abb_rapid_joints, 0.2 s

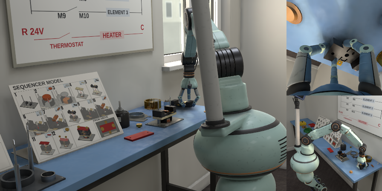R joints 48 50 77 8 48 -55, 383 -455 27, 0 0 -100, 100 4 0, 47, tips 0 -24 145, 31 17 146, -31 17 146. Torso joints 279. Base. Camera -560 1165 445, 60 -77 -19, -79 -61 -4
MoveAbsJ [48.2,50.5,76.9,7.6,47.7,-55.5], vmax, fine, tool0;
g_MoveTo 47.3;
Set_thumb [0.0,-23.5,145.1];
Set_index [31.5,17.4,145.8];
Set_middle [-31.0,17.3,145.7];
Set_torso [278.5];
Set_base [0.0,0.0,0.0];

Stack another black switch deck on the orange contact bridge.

MoveAbsJ [48.4,47.7,77.3,7.4,50.1,-59.1], vmax, fine, tool0;
g_MoveTo 32.4;
Set_thumb [0.0,-10.6,139.7];
Set_index [11.0,7.0,138.7];
Set_middle [-10.9,7.1,138.5];
Set_base [-0.1,0.2,0.0];
